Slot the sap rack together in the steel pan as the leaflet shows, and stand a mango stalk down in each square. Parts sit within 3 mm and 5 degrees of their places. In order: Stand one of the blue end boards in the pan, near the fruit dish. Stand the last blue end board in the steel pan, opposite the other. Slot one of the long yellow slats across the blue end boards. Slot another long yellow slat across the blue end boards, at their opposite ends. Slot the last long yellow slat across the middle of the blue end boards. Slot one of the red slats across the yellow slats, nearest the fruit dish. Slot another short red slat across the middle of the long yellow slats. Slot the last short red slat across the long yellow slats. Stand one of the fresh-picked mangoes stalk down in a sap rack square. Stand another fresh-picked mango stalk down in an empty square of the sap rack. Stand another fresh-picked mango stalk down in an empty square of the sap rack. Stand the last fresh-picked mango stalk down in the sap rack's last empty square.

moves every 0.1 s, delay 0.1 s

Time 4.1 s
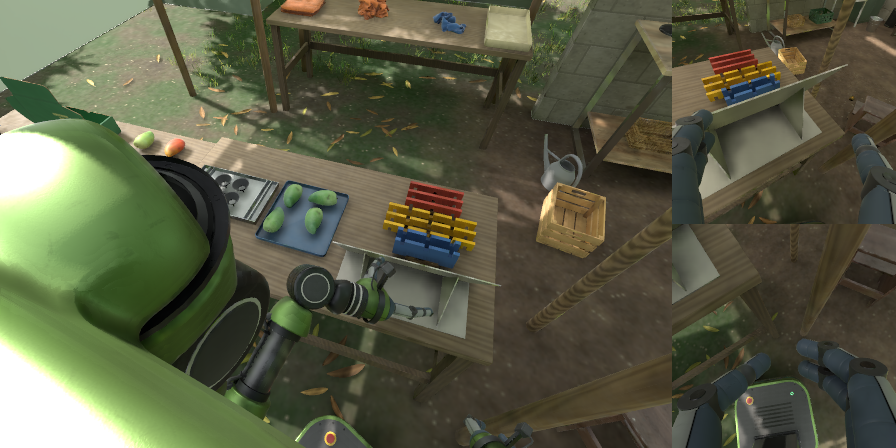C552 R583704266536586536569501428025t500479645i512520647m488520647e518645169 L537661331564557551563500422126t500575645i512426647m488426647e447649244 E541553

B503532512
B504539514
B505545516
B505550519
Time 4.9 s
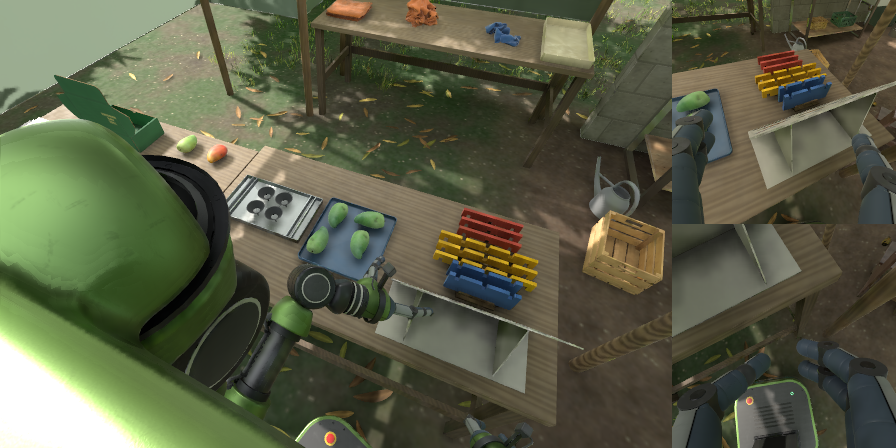C552 R583704265536586536569501428025t500479645i512520647m488520647e520645166 L537661331564557551563500422126t500575645i512426647m488426647e449649242 E541553

B506569526
B506571527
B506572527
B507573527
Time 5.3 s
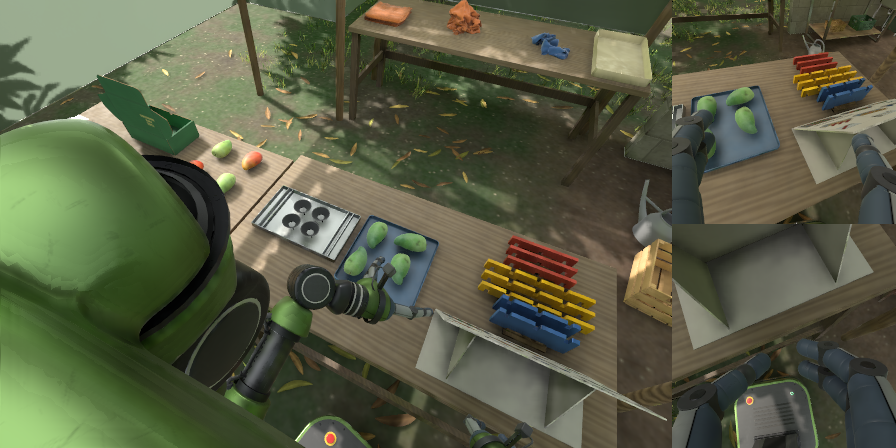C552 R583704265536586536569501428025t500479645i512520647m488520647e521645165 L537661330564557551563500422126t500575645i512426647m488426647e450649241 E541553

B507572527
B507571527
B506569526
B506567525
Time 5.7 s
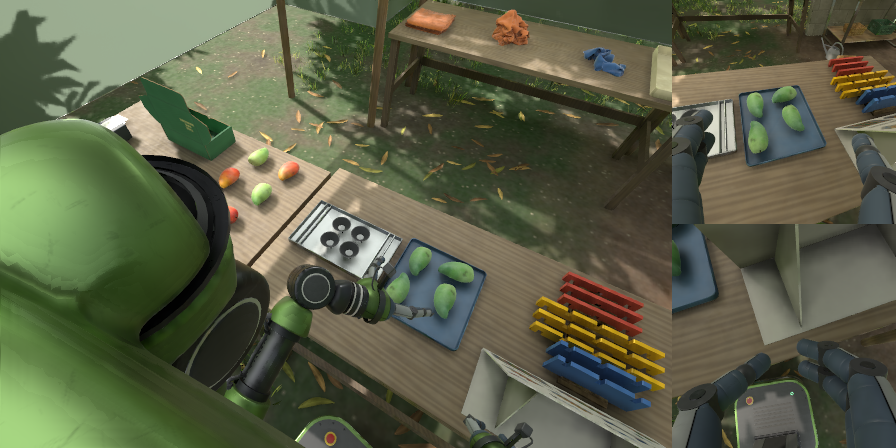C552 R583704265537586536569501428025t500479645i512520647m488520647e519645168 L537661330564557551563500422126t500575645i512426647m488426647e447649243 E541553

B506564524
B505560523
B505555521
B505549519
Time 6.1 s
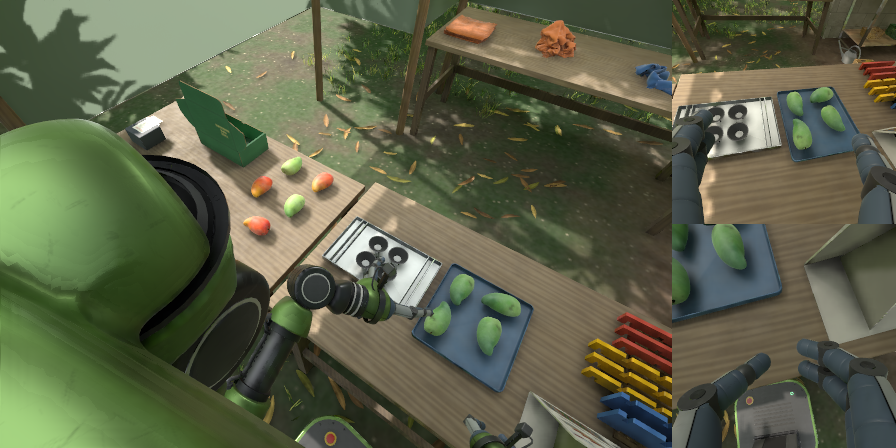C552 R583704265537586536569501428025t500479645i512520647m488520647e521645165 L537661330564557551563500422126t500575645i512426647m488426647e450649241 E541553

B504544517
B503538514
B503531512
B503524509
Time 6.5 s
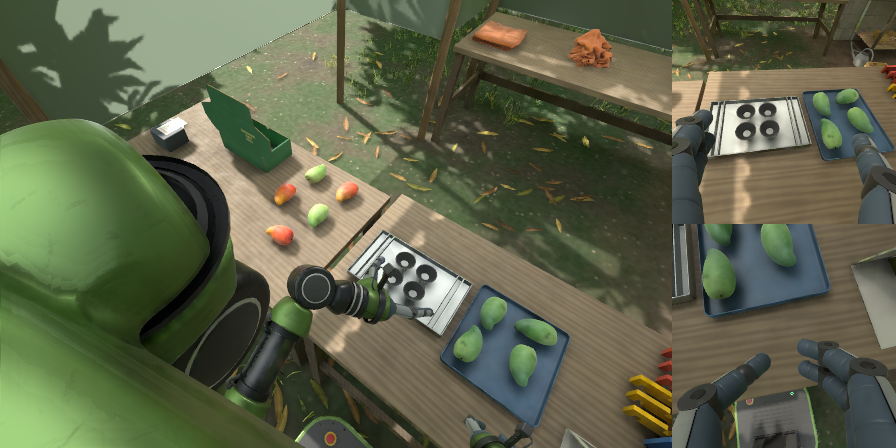C552 R583704265537586536569501428025t500479645i512520647m488520647e520645166 L537661330564557551563500422126t500575645i512426647m488426647e449649242 E541553

B502517507
B501510504
hold
hold
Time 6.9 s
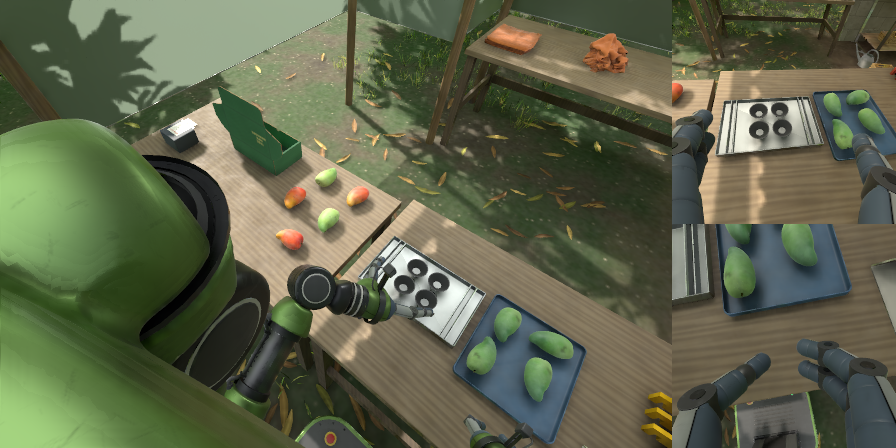C552 R584704265537586536569500428025t500479645i512520647m488520647e520645167 L538661330564557551563500422126t500575645i512426647m488426647e448649243 E541553

hold
hold
hold
hold
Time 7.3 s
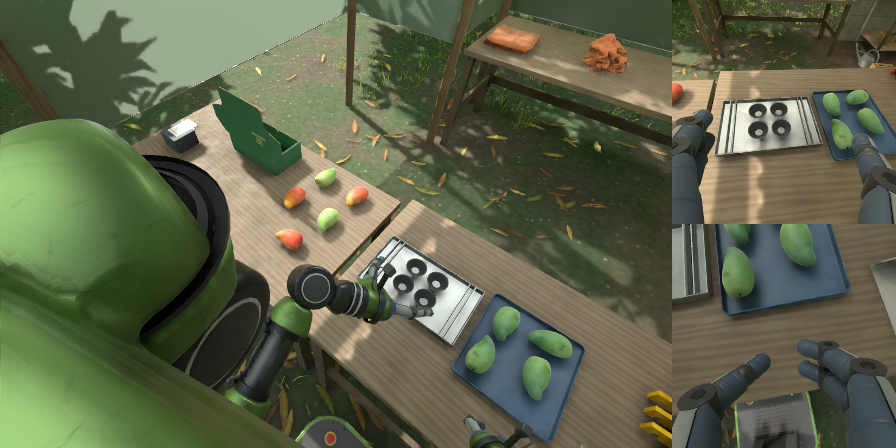C552 R583704265536586536569501428025t500479645i512520647m488520647e518645169 L537661330564557551563500422126t500575645i512426647m488426647e447649244 E541553

hold
hold
hold
hold
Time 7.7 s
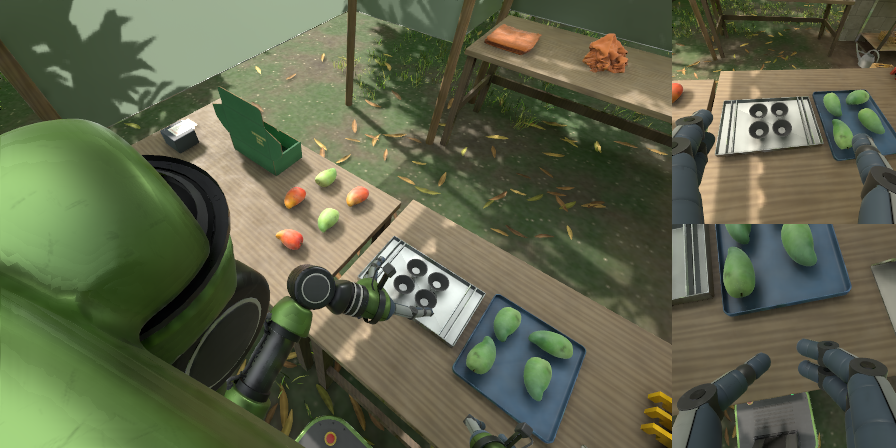C552 R583704265537586536569501428025t500479645i512520647m488520647e519645168 L537661330564557551563500422126t500575645i512426647m488426647e447649243 E541553

E495500
E476502
E446504
E410507
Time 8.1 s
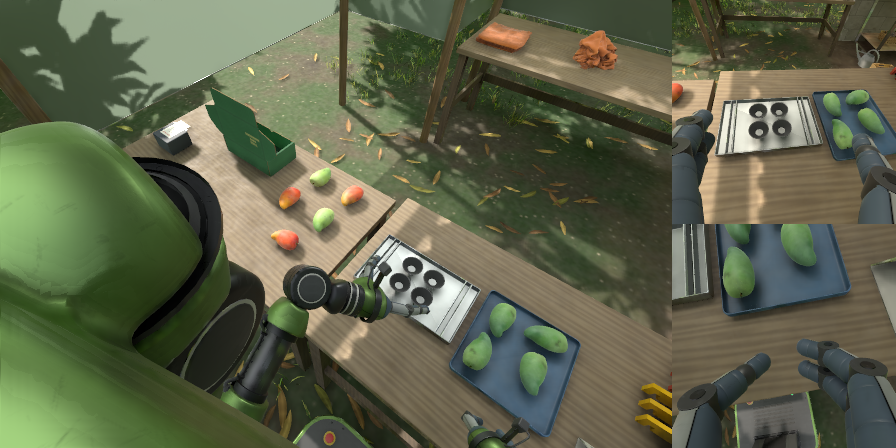C552 R582704269535586537572501431025t500479645i512520647m488520647e522645169 L533661332562557554566500425126t500575645i512426647m488426647e447649241 E538553

E380509
E362510
E358511
E368510
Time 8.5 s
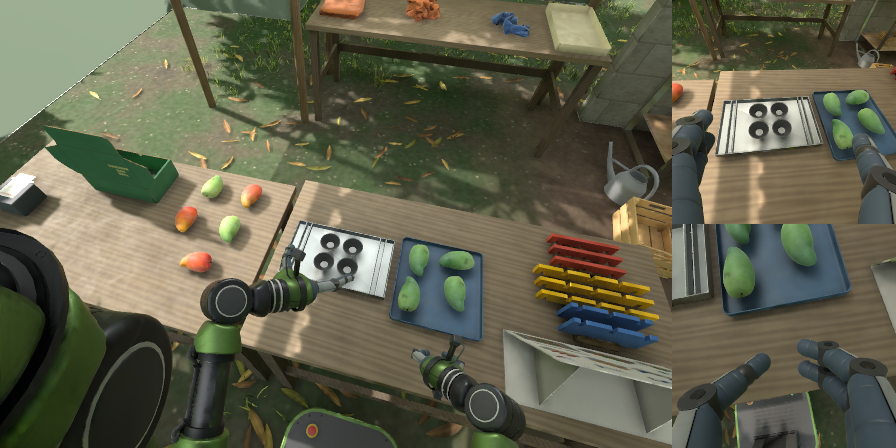C554 R556704302514586549596501471025t500479645i512520647m488520647e548644186 L484661336530557576593500463126t500575645i512426647m488426647e449649216 E511555

E393508
E428505
hold
hold
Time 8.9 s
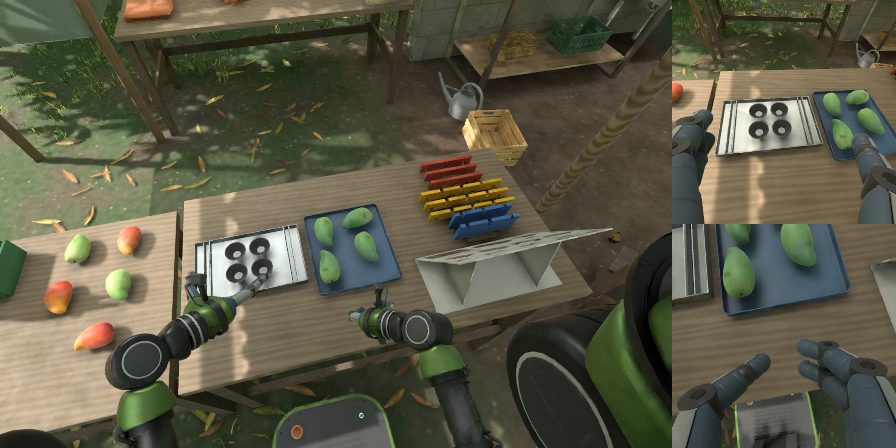C556 R521703319492586551599501514025t500479645i512520647m488520647e563643210 L442660319495557582600500506126t500575645i512426647m488426647e460648196 E486557

hold
hold
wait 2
R502499506500502500500
R504498514499505500500
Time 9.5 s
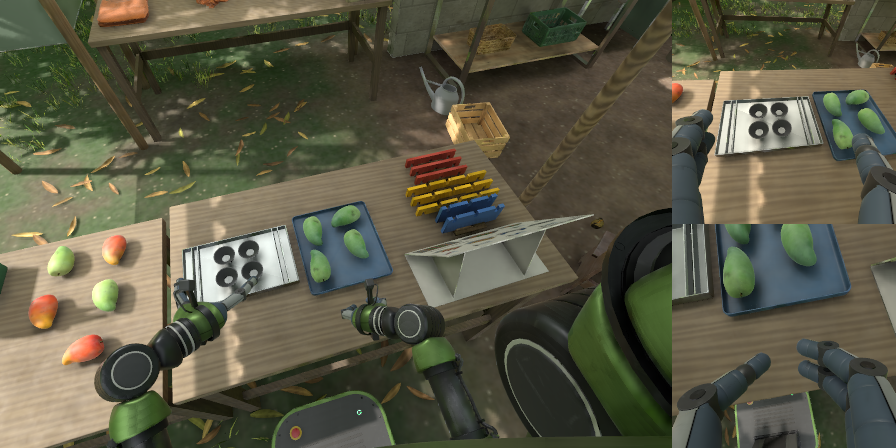C556 R519703320490586550598501518025t500479645i512520647m488520647e564643213 L439660317493557582600500509126t500575645i512426647m488426647e462648195 E484557

R509496529498509500500
R514495541497514500500
R522493553497518500500
R527493559497521501500
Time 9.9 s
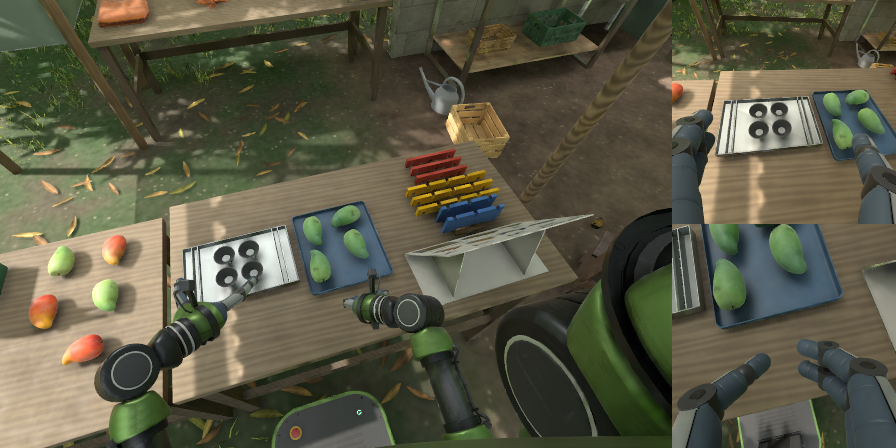C556 R520702325493587550599501511025t500479645i512520647m488520647e560646218 L439660317493557582600500509126t500575645i512426647m488426647e461648195 E484557

R533493561496522501500
R536494560496523501500
R540494558496523501500
R542495555496524501500
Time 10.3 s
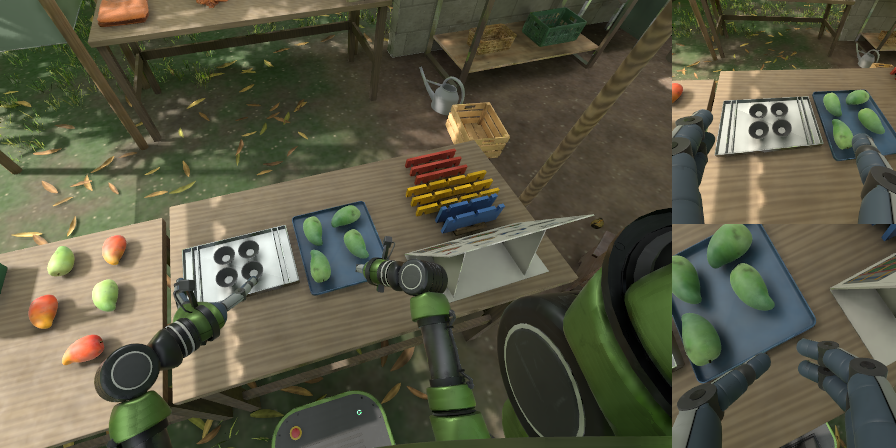C556 R530700344504589546599502488025t500479645i512520647m488520647e553653233 L439660317493557582600500509126t500575645i512426647m488426647e462648194 E484557

R545495553496524501500
R547495552496524501500
R549496550496523502500
R551496548496523502500
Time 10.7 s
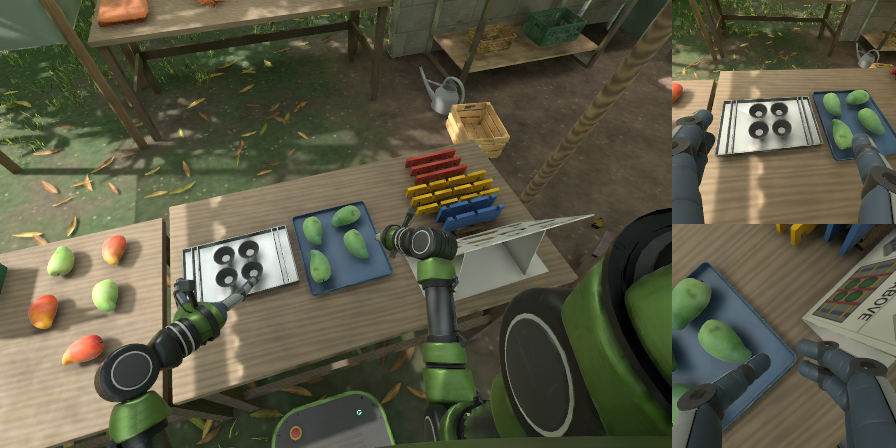C556 R544699362514591539592503462025t500479645i512520647m488520647e551656250 L439660317493557582600500509126t500575645i512426647m488426647e462648194 E484557

R553498545496523502500
R555498543497523502500
R556499541497523502500
R558499539497523502500
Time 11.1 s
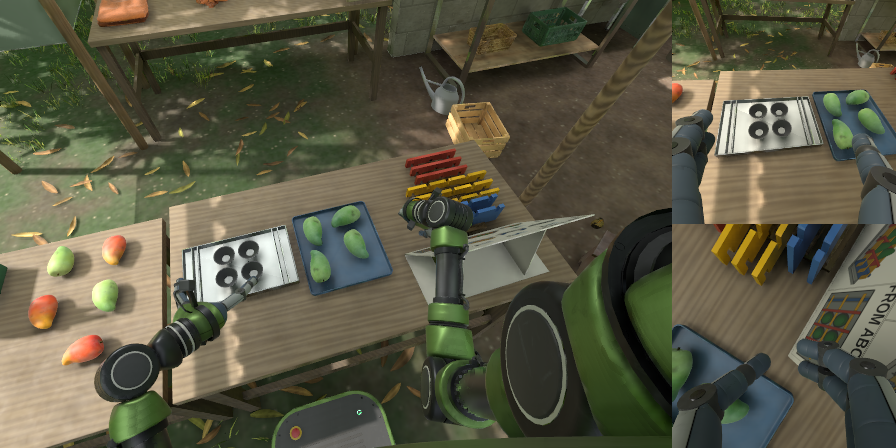C556 R564698380521594528577502436025t500479645i512520647m488520647e552656268 L439660317493557582600500509126t500575645i512426647m488426647e462648194 E484557

R559500536497523502500
R561501534497523502500
R562503531497523502500
R562504529498523503500
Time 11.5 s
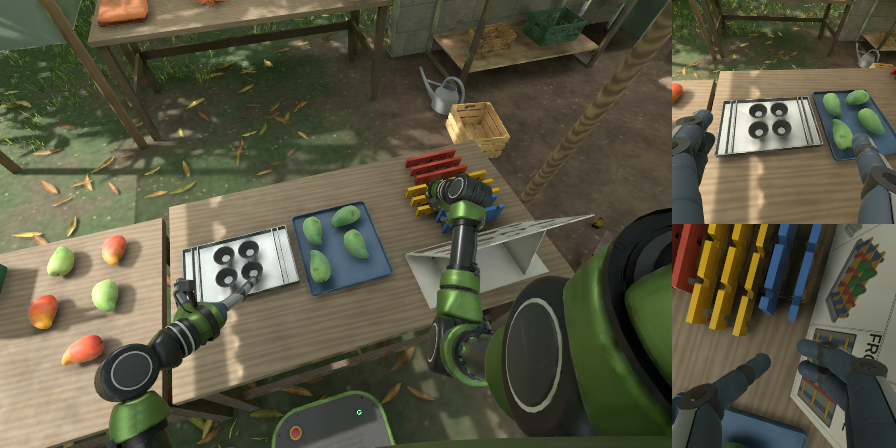C556 R584699392524595518557501418025t500479645i512520647m488520647e558653284 L439660317493557582600500509126t500575645i512426647m488426647e461648194 E484557

R560507525498521502500
R555508520499519502500
R542509513499514501500
R528508507500509500500
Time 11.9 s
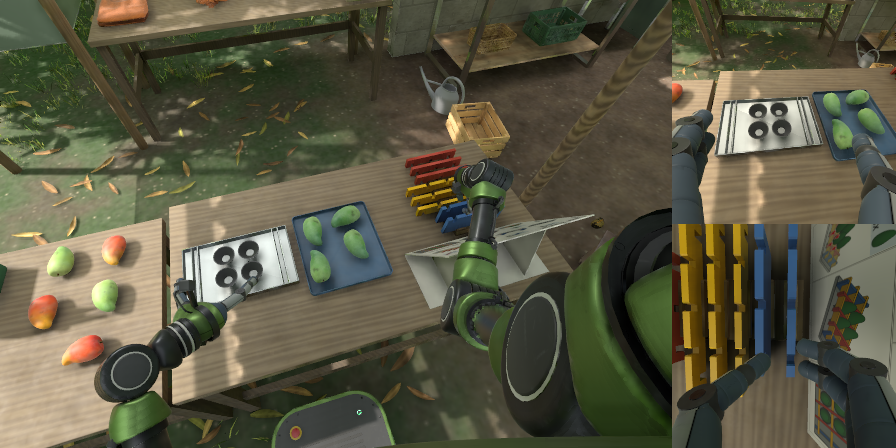C557 R602701400525596510537500407025t500479645i512520647m488520647e566647299 L439660317493557582600500509126t500575645i512426647m488426647e461648194 E484557

R513506503500504500500
hold
hold
hold
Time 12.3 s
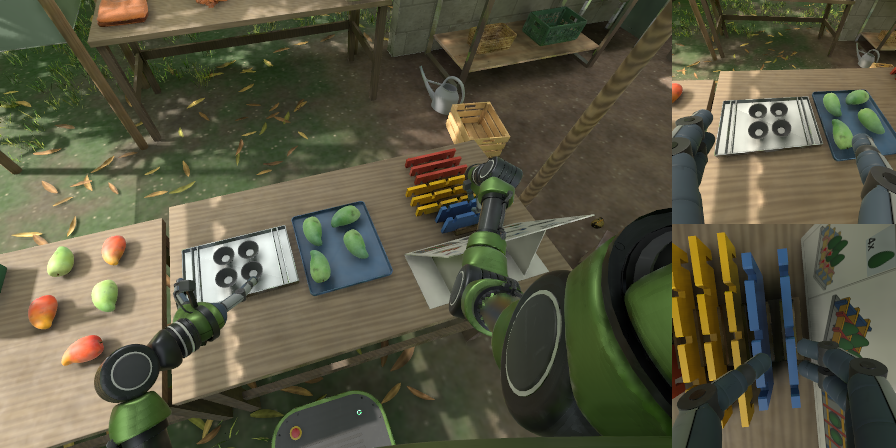C557 R611704403525597507527500404025t500479645i512520647m488520647e569644303 L439660317493557582600500509126t500575645i512426647m488426647e461648194 E484557

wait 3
R499498498
hold
hold
R499498499
R499498499
